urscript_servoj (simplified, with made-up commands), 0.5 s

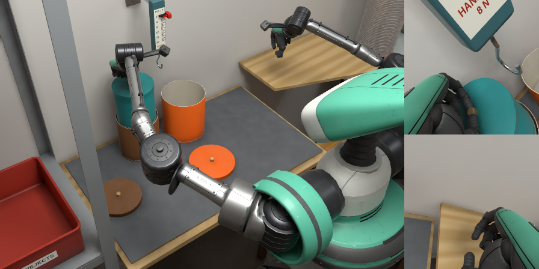R joints 91 56 -70 90 54 -86 57, 600 -345 263, 4 -3 -100, 88 -48 5, 11, tips 17 29 106, 18 66 108, 6 43 74, -10 40 66, -22 39 60. L joints 100 29 -78 53 81 -66 7, 701 185 288, 5 -2 -100, -95 31 -6, 2, tips 18 -34 106, 18 -57 108, 7 -45 63, -10 -43 56, -22 -42 51. Torso joints 312. Base. Camera -295 696 1111, 57 -46 -68, -61 -79 3
right: servoj([1.5824, 0.9849, -1.2230, 1.5678, 0.9416, -1.5092, 0.9930])
right: rq_move(226)
right: set_thumb([0.017, 0.029, 0.106])
right: set_index([0.018, 0.066, 0.108])
right: set_middle([0.006, 0.043, 0.074])
right: set_ring([-0.010, 0.040, 0.066])
right: set_little([-0.022, 0.039, 0.060])
left: servoj([1.7452, 0.5057, -1.3552, 0.9266, 1.4136, -1.1484, 0.1145])
left: rq_move(249)
left: set_thumb([0.018, -0.034, 0.106])
left: set_index([0.018, -0.057, 0.108])
left: set_middle([0.007, -0.045, 0.063])
left: set_ring([-0.010, -0.043, 0.056])
left: set_little([-0.022, -0.042, 0.051])
set_torso([0.312])
set_base([0.000, 0.000, 0.0000])

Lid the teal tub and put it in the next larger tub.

right: servoj([1.5821, 0.9870, -1.2227, 1.5705, 0.9419, -1.5093, 0.9936])
right: set_thumb([0.018, 0.029, 0.106])
right: set_middle([0.006, 0.044, 0.074])
right: set_little([-0.021, 0.039, 0.059])
left: servoj([1.6111, 0.5599, -1.3662, 1.0333, 1.3468, -1.0334, 0.1731])
left: rq_move(255)
left: set_thumb([0.019, -0.046, 0.100])
left: set_index([0.020, -0.046, 0.101])
set_base([0.000, 0.000, 0.0001])
